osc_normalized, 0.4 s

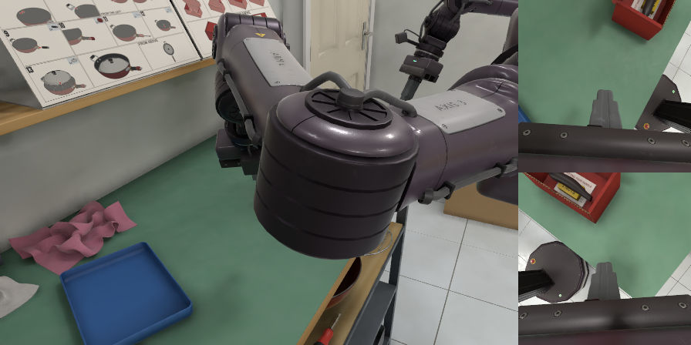R 428 -293 178, 21 39 -90, 80 -60 -7, 0. L 430 266 177, 20 -40 -89, -80 -59 8, 0. Base. Camera -7 734 512, 62 -65 -44, -74 -67 -5

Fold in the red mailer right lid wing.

[-0.004, -0.019, -0.003, 0.005, -0.001, 0.000, 0.97, -0.004, -0.019, 0.006, 0.005, -0.001, 0.000, 1.00, -0.027, -0.616, 0.229]
